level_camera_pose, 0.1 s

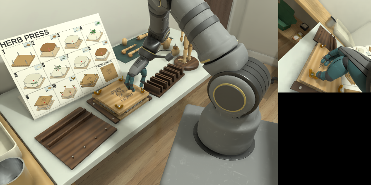R -19 507 691, 0 100 0, -83 0 -56, 27, tips 11 21 104, 18 60 106, 4 60 105. Base. Camera 586, -2 61 79, 100 2 0
R495627423500600500417500444027t500500500i500500500m500500500 B500500500

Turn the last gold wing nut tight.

R498631420500600500417500444030t501497500
